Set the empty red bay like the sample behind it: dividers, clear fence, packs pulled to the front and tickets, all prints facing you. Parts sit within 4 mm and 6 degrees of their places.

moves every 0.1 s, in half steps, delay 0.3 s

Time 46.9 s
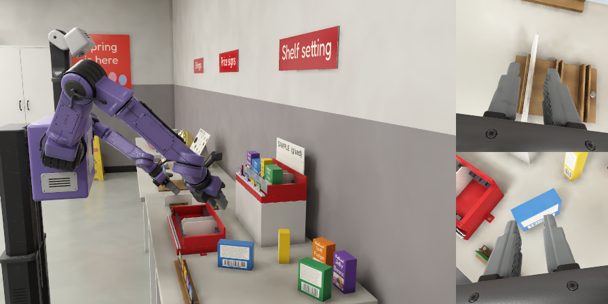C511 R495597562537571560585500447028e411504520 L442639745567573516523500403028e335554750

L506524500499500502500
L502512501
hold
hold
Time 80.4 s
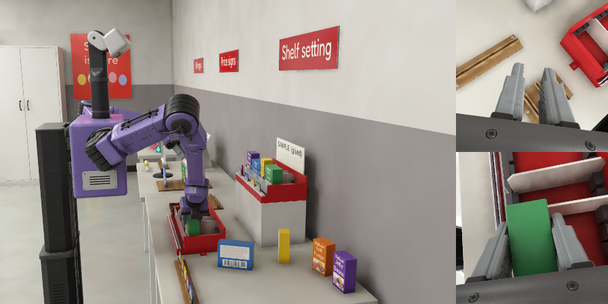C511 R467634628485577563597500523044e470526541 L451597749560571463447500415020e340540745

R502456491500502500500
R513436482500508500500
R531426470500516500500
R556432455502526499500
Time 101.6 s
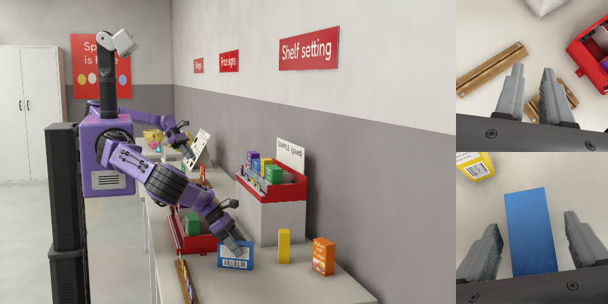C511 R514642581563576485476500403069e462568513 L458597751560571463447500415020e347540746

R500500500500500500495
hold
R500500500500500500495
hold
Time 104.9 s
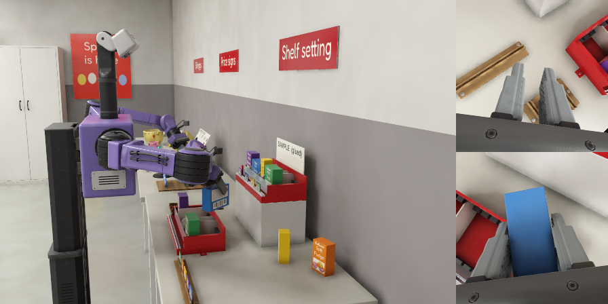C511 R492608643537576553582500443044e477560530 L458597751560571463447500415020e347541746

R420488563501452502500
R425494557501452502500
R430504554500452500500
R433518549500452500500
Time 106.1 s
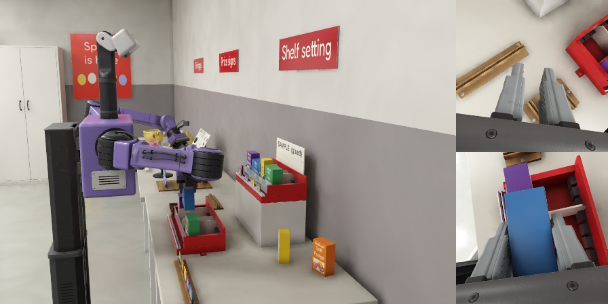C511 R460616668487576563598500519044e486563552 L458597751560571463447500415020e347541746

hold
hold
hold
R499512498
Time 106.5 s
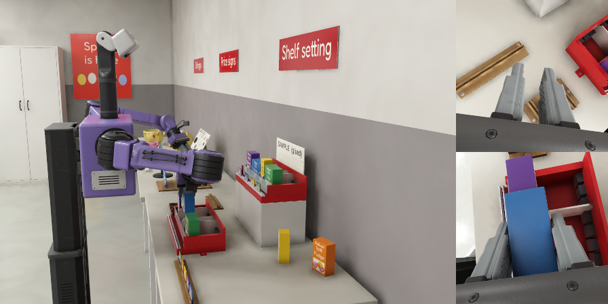C511 R459619668485576563597500523044e486565553 L458597751560571463447500415020e347541746

R499524498
R499538498
R499544498
R498546499
R498546499
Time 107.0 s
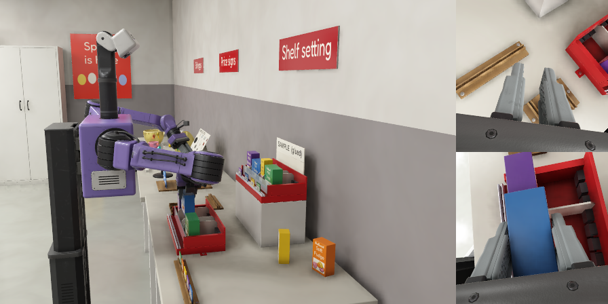C511 R459622668485576563597500523044e486566553 L458597751560571463447500415020e347541746

R495540497
R493536498
R493528498
R495522497
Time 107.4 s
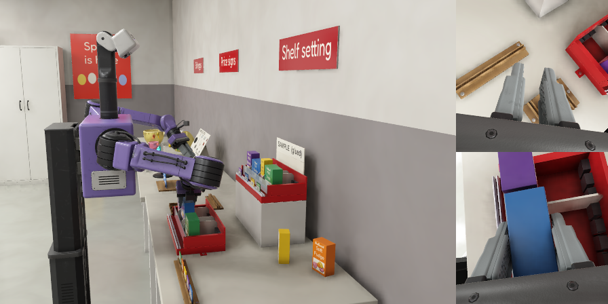C511 R459630668485576563597500523044e485570553 L458597751560571463447500415020e347541746

R498518499
R499516498
hold
hold
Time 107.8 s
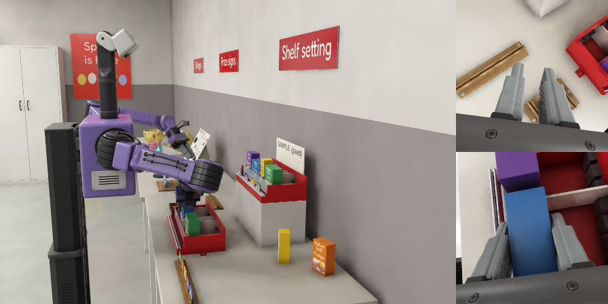C511 R458635668485576563597500523044e485573554 L458597751560571463447500415020e347541746

hold
R500500500500500500510
R500496500
R501478496
R504456491
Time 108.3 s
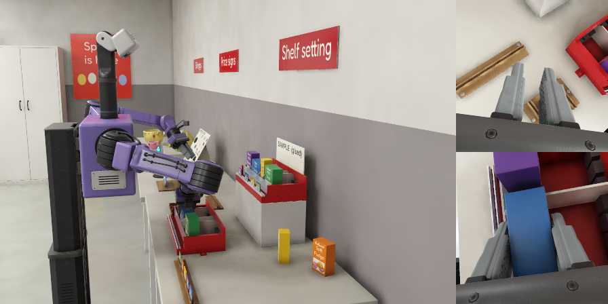C511 R458636668485576563597500523044e484574554 L458597751560571463447500415020e347541746

R516440475498502501500e499466467
R531436456496504499500e494460450
R555446430491506498500
R574462410489508497500
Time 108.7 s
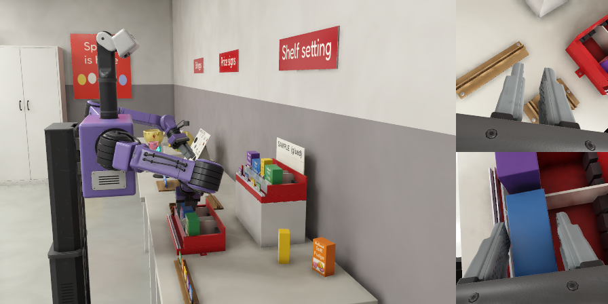C511 R458633667485576563597500523054e485572553 L458597751560571463447500415020e347541746

R586476396487510498500
R594488392485510498500
R598496393485510500500
R601498396485510500500
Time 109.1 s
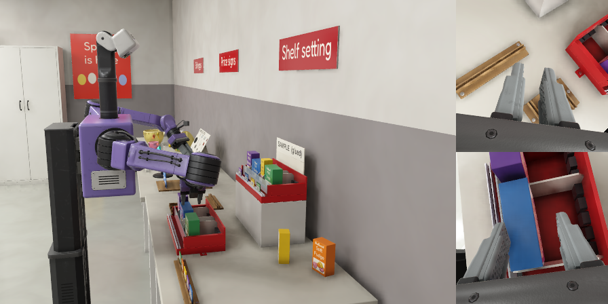C511 R466624658488579561598500520054e483565542 L458597751560571463447500415020e347541746

R607500400487510499500
R610500404487508499500
R615500408485510498500
R616500410483510499500
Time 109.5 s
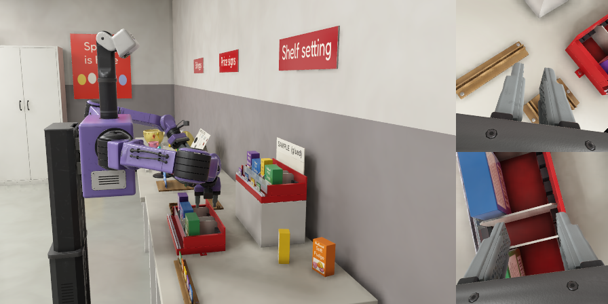C511 R482622640492583555599500514054e476559528 L458597751560571463447500415020e347541746

R619500414483512499500
R619500416483514499500
R622500419483514499500
R621500421483512499500e513498515
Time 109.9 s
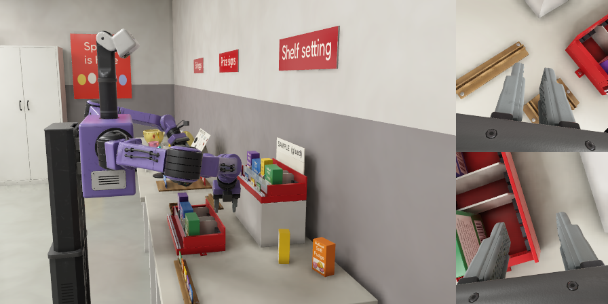C511 R501622624496587548600500508054e472557522 L458597751560571463447500415020e347541746

R623498423484510501500e520496527
R622500425485510500500e524496533
R617500429487510499500e525494536
R606498436489508499500e526500538
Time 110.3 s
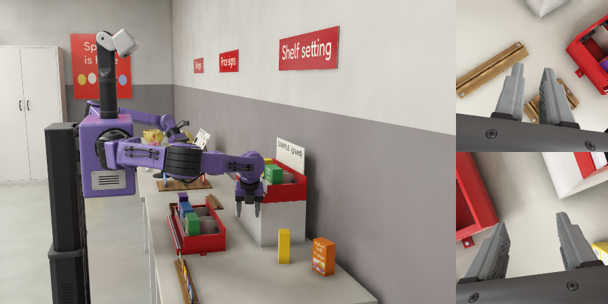C511 R521622610499592540600501501054e472555523 L458597751560571463447500415020e347540746

R584498451491506498500e526500538
R561498466
R534500482
hold
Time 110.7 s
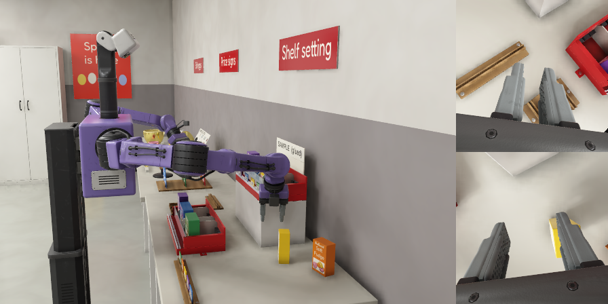C511 R541622598500594533600501496054e476554529 L458597751560571463447500415020e347540746

hold
hold
R500520500498500499512
R498540501
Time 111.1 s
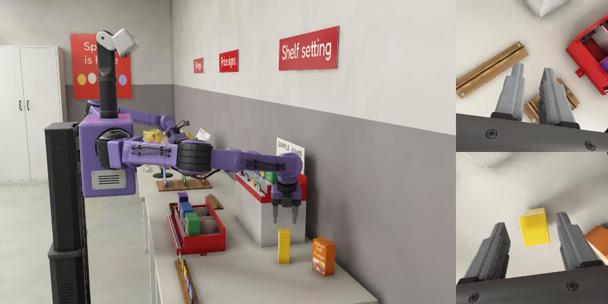C511 R549622594501595531600501494054e479554532 L458597751560571463447500415020e347540746

R498554501
R500556500
R500552500
R498550501
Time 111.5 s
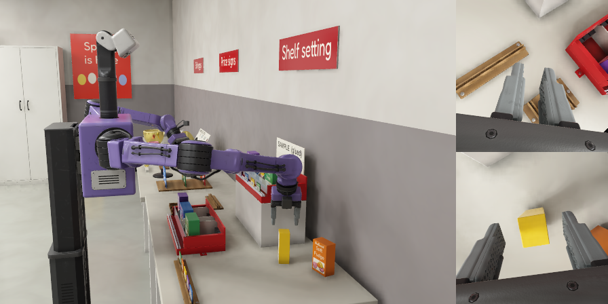C511 R549624594502595530600500494066e479555533 L458597751560571463447500415020e347540746

R499546502
R501538502
R500526500
hold
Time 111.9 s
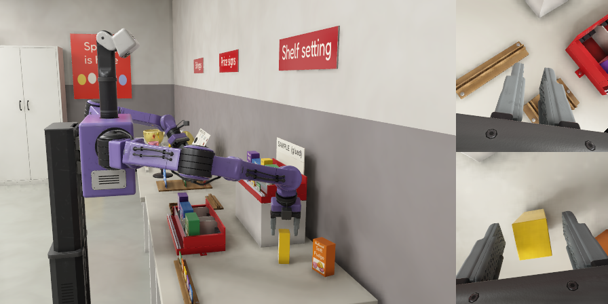C511 R549634594502595530600500494066e480559534 L458597751560571463447500415020e347540746

hold
hold
R500500500500500500495
hold
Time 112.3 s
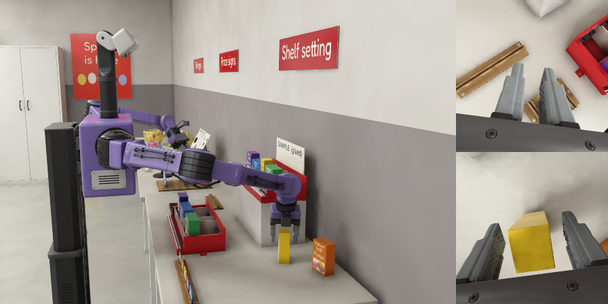C511 R549639594502595530600500494066e480561535 L458597751560571463447500415020e347540746

R500500500500500500495
R500500500500500500495
hold
R500500500500500500495
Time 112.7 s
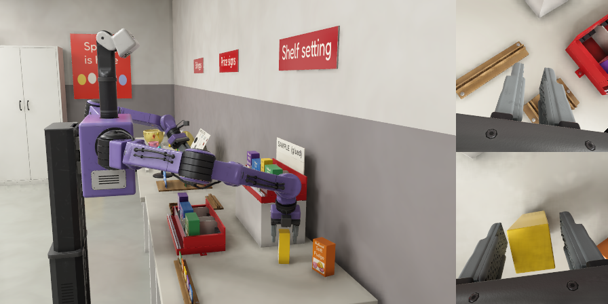C511 R549639594502595530600500494061e480561535 L458597751560571463447500415020e347540746

hold
R500500500500500500495
hold
R500498500500500500495
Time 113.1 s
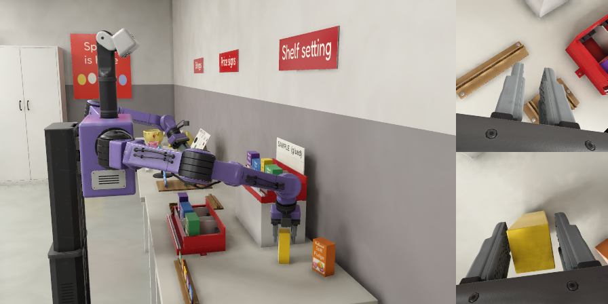C511 R549639594502595530600500494051e480561535 L458597751560571463447500415020e347540746

hold
R500500500500500500495
R500500500
R500500500500500500495
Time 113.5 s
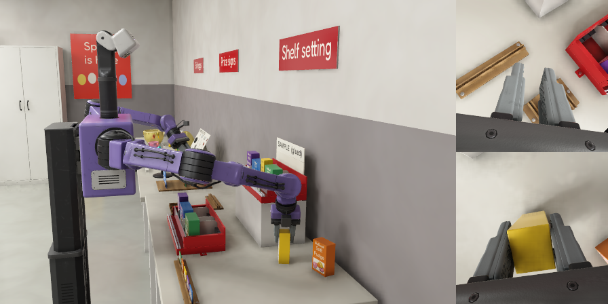C511 R549639594502595530600500494041e480561535 L458597751560571463447500415020e347540746

R500498500500502500504
R498482501500506500500
R493462504500512500500
R475442515500524500500
R457434525500536500500
R452444528500544500500
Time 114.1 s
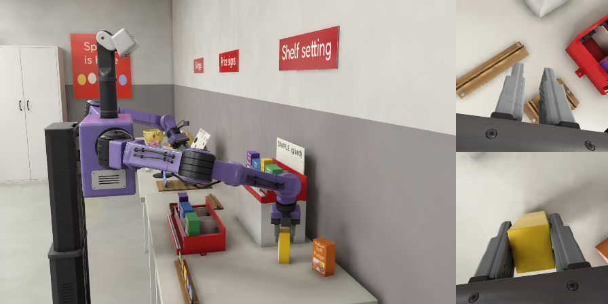C511 R549638594502595530600500493040e480561535 L458597751560571463447500415020e347540746

R455458525502546499500
R463470523502548501500
R465474523501548502500
R465476523501550502500
